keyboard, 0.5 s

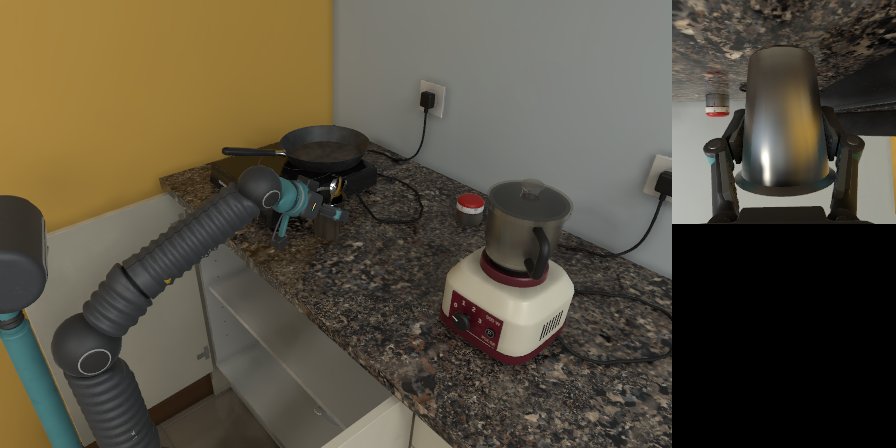R -10 571 948, 53 57 63, -76 0 65, 64. Camera 1561, 0 54 84, 100 -1 0

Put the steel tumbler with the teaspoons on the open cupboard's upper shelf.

> a122 r18 s42 q1 x10
